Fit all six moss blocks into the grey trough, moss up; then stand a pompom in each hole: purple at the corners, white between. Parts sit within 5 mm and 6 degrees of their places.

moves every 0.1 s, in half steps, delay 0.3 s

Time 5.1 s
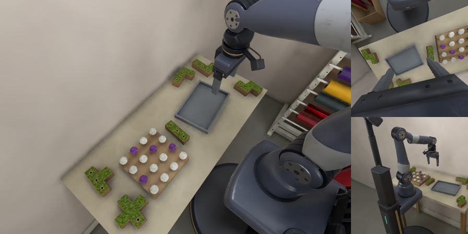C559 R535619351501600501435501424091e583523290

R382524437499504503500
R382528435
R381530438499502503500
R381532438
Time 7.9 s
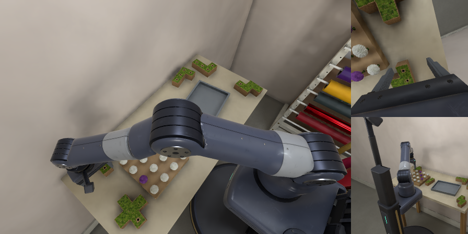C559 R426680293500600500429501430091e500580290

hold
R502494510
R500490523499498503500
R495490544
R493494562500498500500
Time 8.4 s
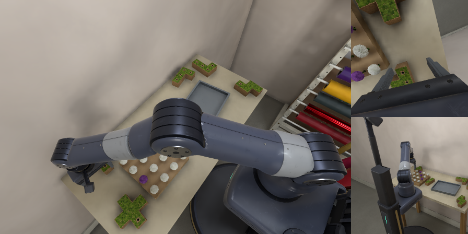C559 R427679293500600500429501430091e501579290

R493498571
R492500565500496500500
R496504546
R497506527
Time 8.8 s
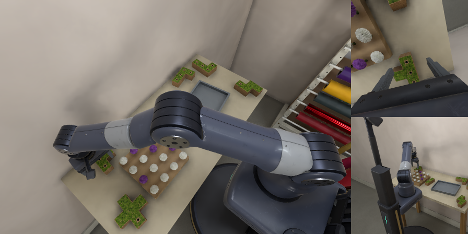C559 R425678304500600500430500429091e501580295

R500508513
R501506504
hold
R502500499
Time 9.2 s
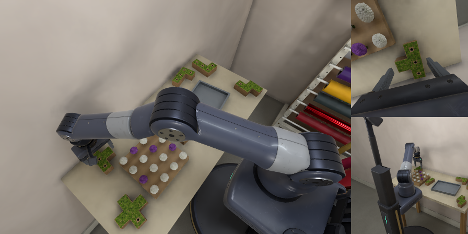C559 R424679313500600500431500428091e500584300

hold
hold
hold
R503508501
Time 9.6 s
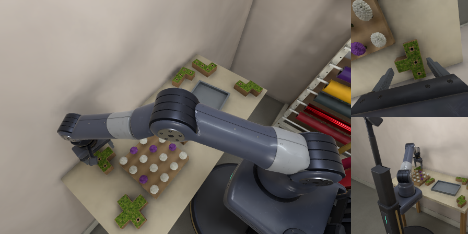C559 R424680313500600500431500428091e500585301

R503518503
R503526503
R503526503
R503518501
R503508501
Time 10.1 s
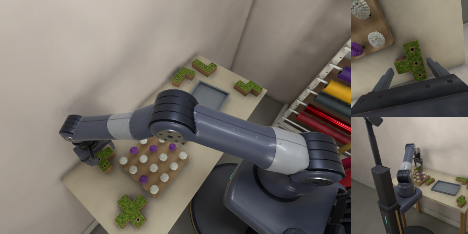C559 R424683314500600500431500428091e499586301

hold
hold
R502498499501500502477
hold
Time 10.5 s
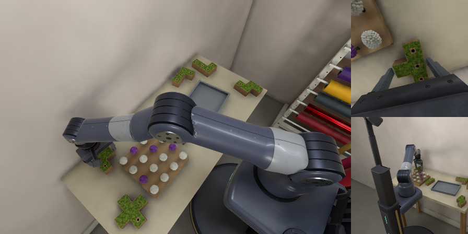C559 R424687314500600500431500428091e498589301

hold
hold
hold
hold
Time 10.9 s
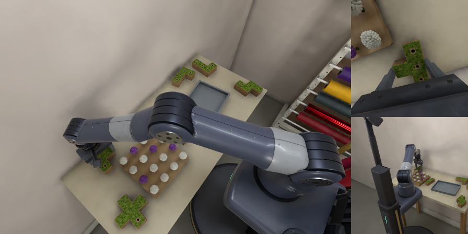C559 R424687314499600500431500428079e498589301

R503480501
R503460501
R510436505500496500500
R526420512499490498500
R554424525500476500500
R582442536500464500500
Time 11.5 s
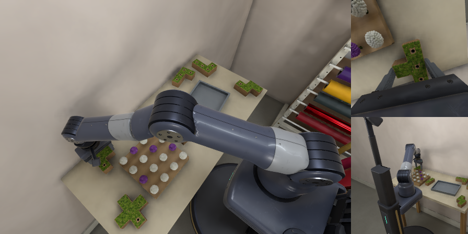C559 R424683314499600500431500428078e499586301

R603466547499454498500
R616484553499448498500
R621496555500444500500
R624498556500444500500
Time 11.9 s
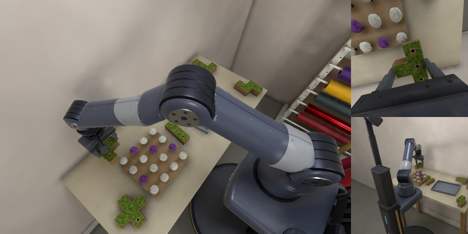C559 R435668319499600500444500417078e508568303

R624498556500444500500
R621498555500444500500
R623498554499444498500
R623498554499444498500
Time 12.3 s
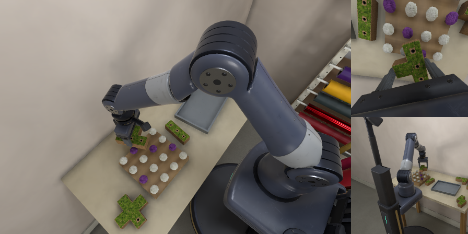C559 R460667331499600500483500402078e521553309

R621498555502444499500
R619498556502444499500
R622498557500444500500
R619498556500444500500
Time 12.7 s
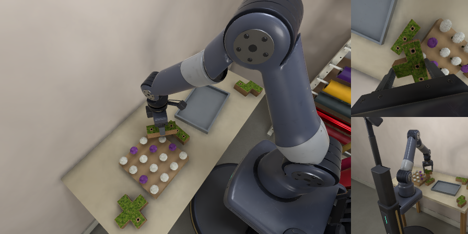C559 R487667342500600499525499403078e535544315

R616502553502446499500
R608510549502450499500
R588522542500458500500
R563532530499470498500
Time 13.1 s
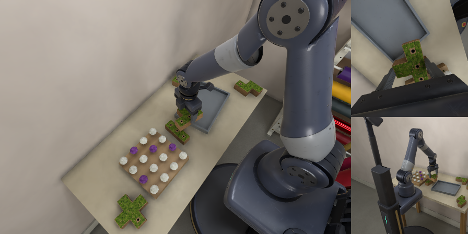C559 R513667354499600499563500422078e548538321

R535540519501482497500
R516540509502492499500
R506526504
R503512501
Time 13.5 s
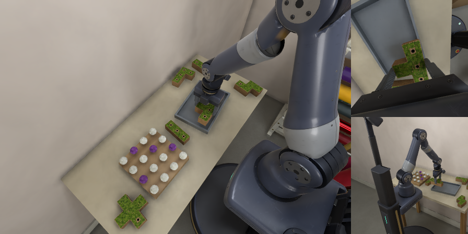C559 R533671363500600499584500445078e556539329

R500504500
hold
hold
hold
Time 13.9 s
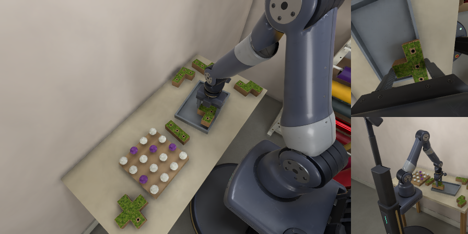C559 R535677364500600500585500448078e554542334

R502500499
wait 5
R499500498
hold
hold
R500498500
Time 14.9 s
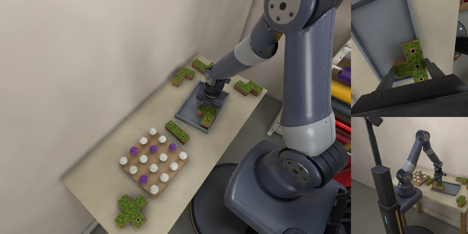C559 R535678364500600500585500448078e554543334

hold
R500500500
R502504499
R502506499500498500500
R502508499
R500508500
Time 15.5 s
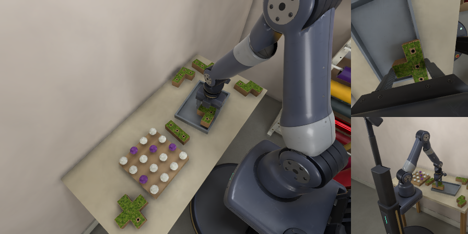C559 R534678364500600500585500448078e554543334

R500508500
R502508499
R502508499
R501508497
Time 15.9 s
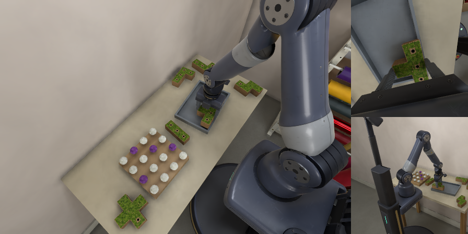C559 R534680364500600500586500449078e553544335

R503510497
R503510497
R506510498
R505508496
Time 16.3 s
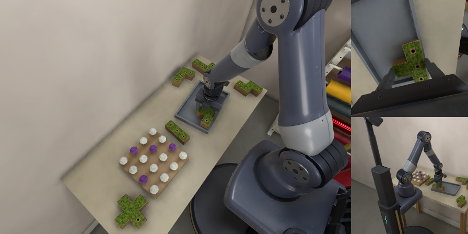C559 R534682364500600500586500448078e552545337

R503504497
R502498499500500500500
R502496499
hold
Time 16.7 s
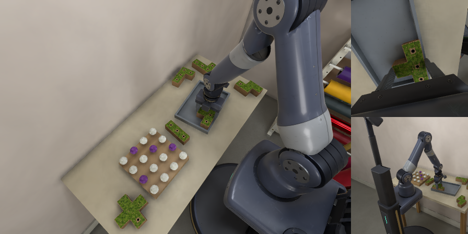C559 R534684364500600500586500448078e551547338

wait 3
R504498499500500500510
R503498497499500498507
hold
R500500500500500500500
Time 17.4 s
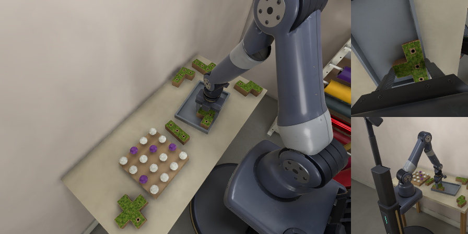C559 R534684364499600500586501448078e551546338

hold
hold
hold
R502482499
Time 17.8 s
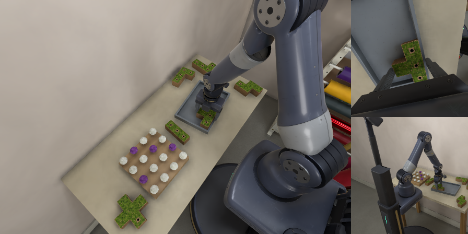C559 R535684364500600500586500449085e551546338

R500468504503502501500
R495464521503514501500
R491468544501530502466
R483478575498550501500
R476488601500566500500
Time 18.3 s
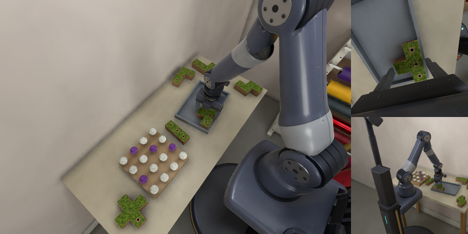C559 R535681364499600501585501448085e553544335

R473496615500574500500
R472498619500578500500
R472500618500578500500
R472500619500580500500
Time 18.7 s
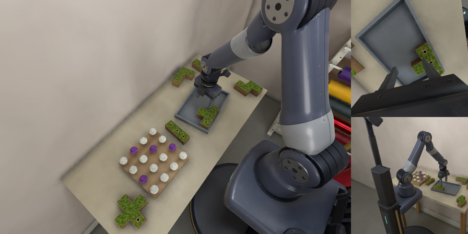C559 R531676379499600501562501422063e554546339

R472500619500580500500
R472500618501576502500
R475504603503568501500
R482510582502554499500
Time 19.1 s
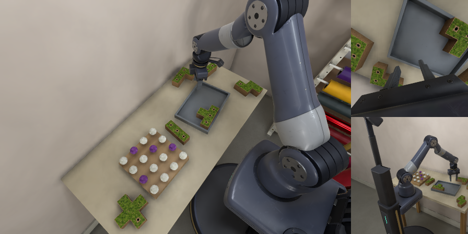C559 R525676406500600500507500400051e552558351

R488514554502536499500
R493518528503518501500
R497514510501508502500
R501508502
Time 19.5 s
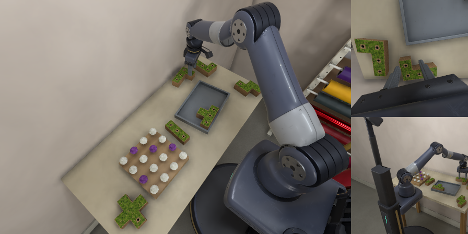C559 R520677428500600500458500409051e550575362

hold
R499500498
hold
hold
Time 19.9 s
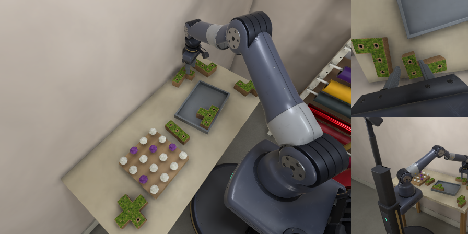C559 R519680432500600500449500414051e549581364

R502498499
hold
R502500499
R499508496
R498518494502500499500
R499524496
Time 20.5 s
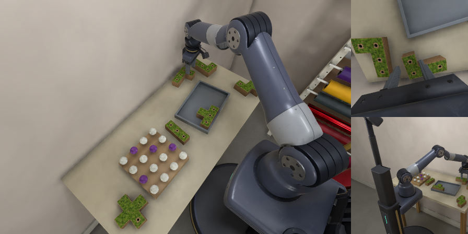C559 R519680432500600500450500414051e549581364

R499526498
R499518498
R501508497
hold
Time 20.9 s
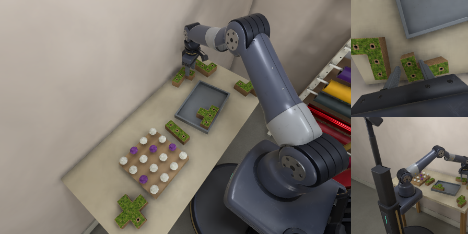C559 R518684432500600501450501414051e548583364

hold
R500498500500500500477
hold
hold
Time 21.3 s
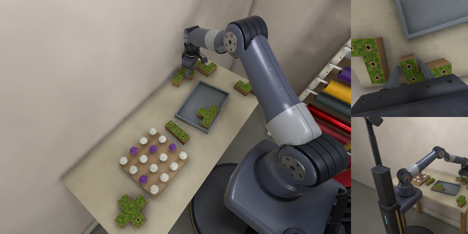C559 R518687431500600501450501414051e548584365

hold
hold
hold
hold
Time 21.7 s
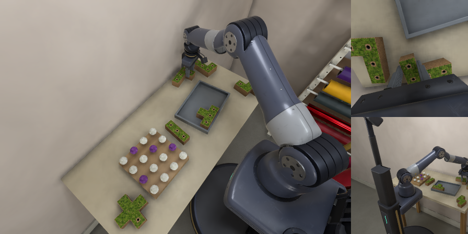C559 R518687432500600501450501414038e548584365

hold
R501484497501500502500
R500466496501498502500
R500446489500492500500
R500436477500482500500
R496440455500466500500
R494454434500450500500
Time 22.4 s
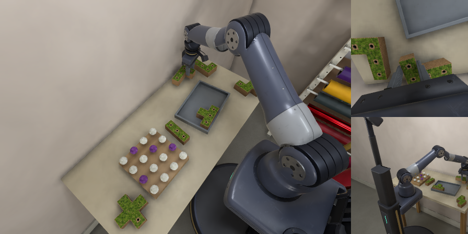C559 R518682431499600501451501413038e549582364

R493470419500438500500
R493484413499430498500
R492494409499428498500
R493498408500430500500
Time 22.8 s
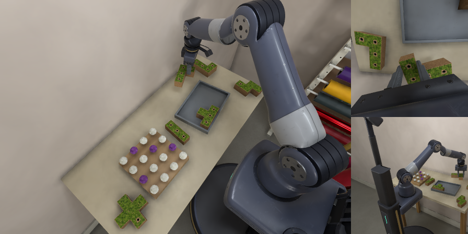C559 R517671420499600502479502402038e549568357

R493498408500430500500
R492498411500430500500
R492500411497430499500
R494500415497434499500
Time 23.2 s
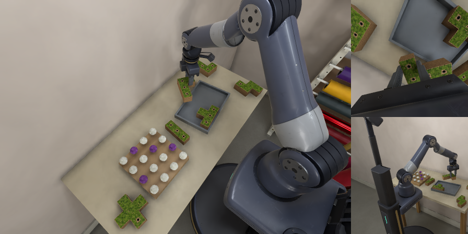C559 R515670401499600502532502405038e548556347

R495504429500444500500
R497508446500458500500
R498512467500474500500
R499512481500486500500
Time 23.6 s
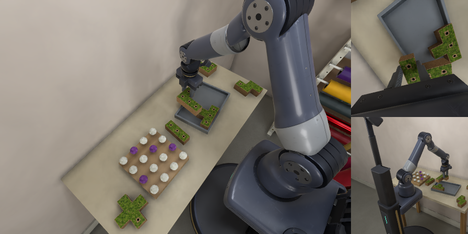C559 R513671382500600501574501433038e547549338

R502510493498494501500
R501508497
hold
hold
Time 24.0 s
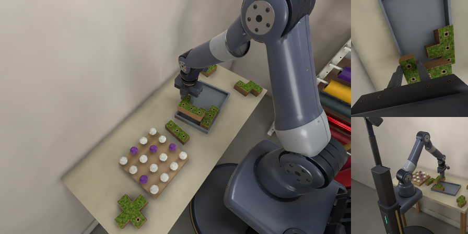C559 R512673376500600501585501448038e545547335

hold
R502500499
hold
hold
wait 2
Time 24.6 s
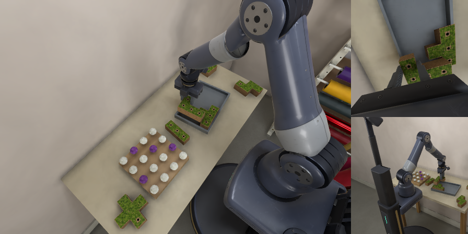C559 R512674376499600501585501448038e545548335

R501500502502500499500
R501504502
R502504499
R502504499
R502506499
R502508499
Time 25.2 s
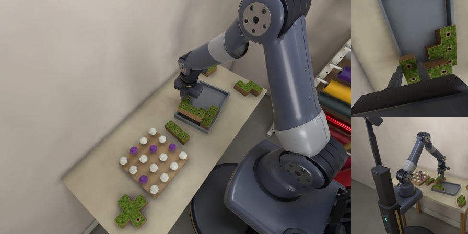C559 R512675376500600502585501448038e544549335

R502510499
R501510497
R502508499
R502508499
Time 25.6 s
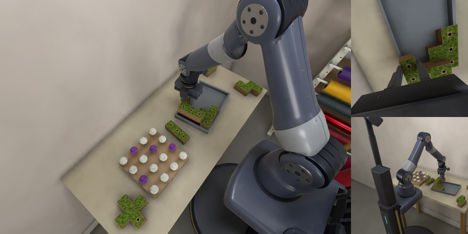C559 R512677376500600502585501448038e544550336

R502508499
R502508499
R502508499
R500510500
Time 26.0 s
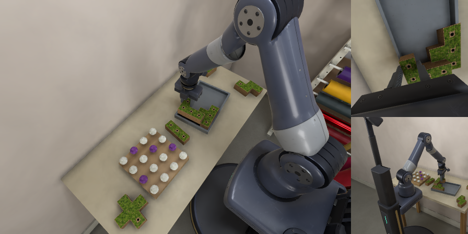C559 R512679376500600502585501448038e543551337

R500510500
R502508499
R502508499
R501508497
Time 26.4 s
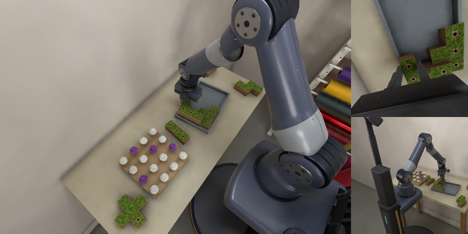C559 R512682376500600502585501448038e542552338

R501508497
R502506499
hold
hold
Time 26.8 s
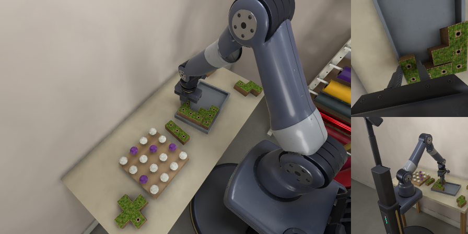C559 R512684376500600502585501448038e541554339

hold
R502498499500500500510
R502500499500500500507
hold
hold
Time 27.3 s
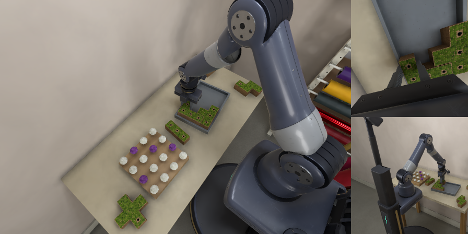C559 R512684376500600502585501448038e541554340

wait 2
R500482500
R499464496
R492452478501502502500
R481450454501504502506
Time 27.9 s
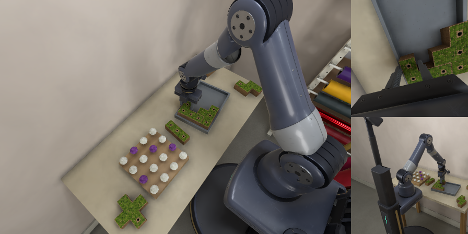C559 R512684376500600501585501448045e541554340

R465464423500504500500
R453480398500506500500
R446492386500506500500
R445496382498506501500
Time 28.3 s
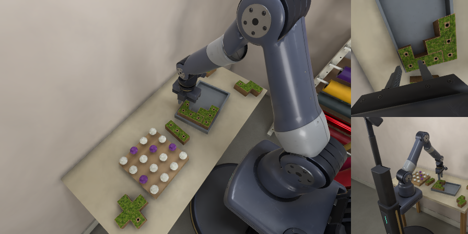C559 R509674369499600502584502446050e543548333

R444498380498506501500
R445500382498508501500
R445500382498508501500
R445500382498506501500
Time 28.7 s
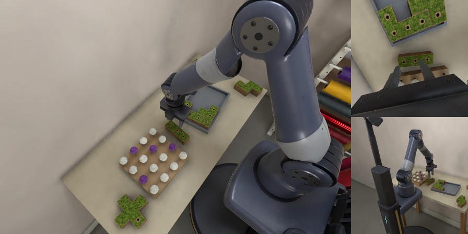C559 R496673344499600502582502442051e537544319

R443500383498506501500
R443500383498506501500
R443500383498506501500
R443500383498508501500
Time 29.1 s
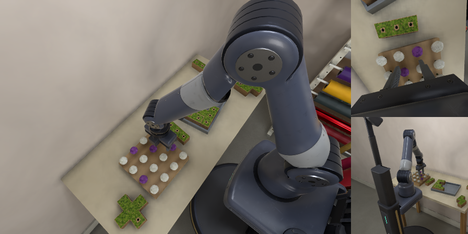C559 R484673318499600502579502438051e530544305

R443500383498508501500
R445500382498506501500
R445500382498506501500
R445502388498506501500
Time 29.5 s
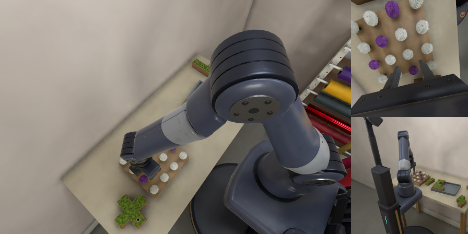C559 R471673292499600502575502434051e524547291

R453510402498506501500
R462518420
R477526449499502503500
R488530474498502501500
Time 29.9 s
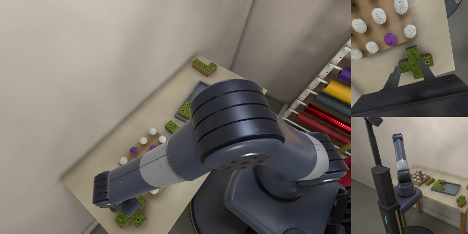C559 R459674267499600501572501431051e518553277

R497520493498502501500
R499510498
R502504499
hold
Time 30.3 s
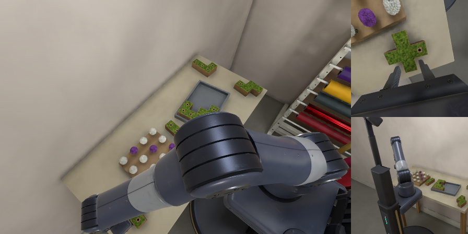C559 R454680257499600501570501429051e513560270

hold
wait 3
R503498503
hold
hold
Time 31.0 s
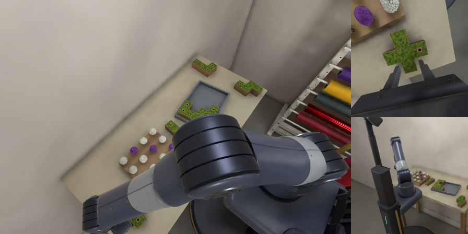C559 R454681257499600500570501429051e513561270

hold
R497508499
R495518498
R496526500
R500526500
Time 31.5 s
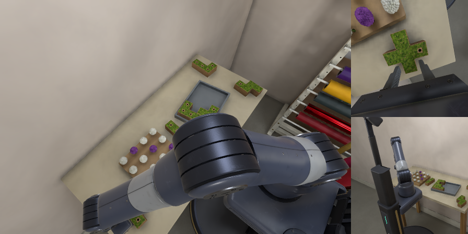C559 R454681257499600500570501429051e513561270

R500518500
R500508500
R503502501
hold
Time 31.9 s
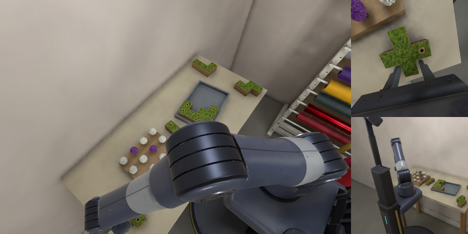C559 R453686257499600500570501429051e510565269

hold
R502498499500500500477
hold
hold
hold
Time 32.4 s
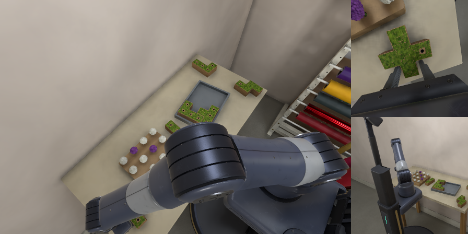C559 R453687257499600500570501429051e510566269

hold
hold
R501482502
R501462502498500501500
R503438503
